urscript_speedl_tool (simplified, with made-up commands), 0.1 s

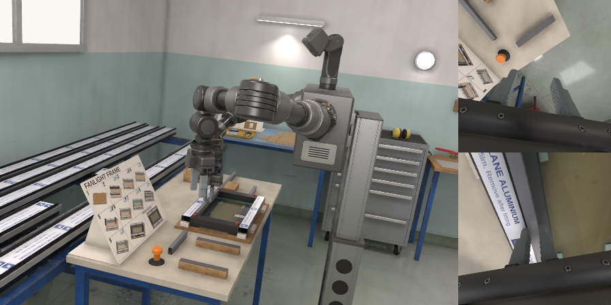R -22 707 1856, 1 100 0, 97 -1 -26, 15. L -49 468 1296, 0 100 0, 47 0 -88, 54. Base. Camera 1593, 3 25 97, 99 -11 0

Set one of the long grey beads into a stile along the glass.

right: speedl(in_tool([0.000, 0.000, 0.000, 0.00, 0.00, 0.00]), a=5)
right: rq_move(255)
left: speedl(in_tool([0.000, 0.000, 0.000, 0.00, 0.00, 0.00]), a=5)
left: rq_move(129)
set_base([0.000, 0.000, 0.00])
